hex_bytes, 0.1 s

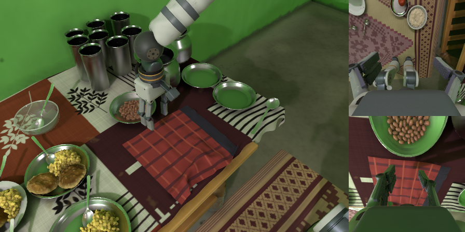R -65 553 533, 0 100 0, 67 0 74, 56. L 212 482 77, 0 100 0, -60 0 80, 120. Camera 612, -1 72 69, 100 2 0

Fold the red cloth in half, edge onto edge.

7CA90A7A98068066B1B1A800800800800800800000
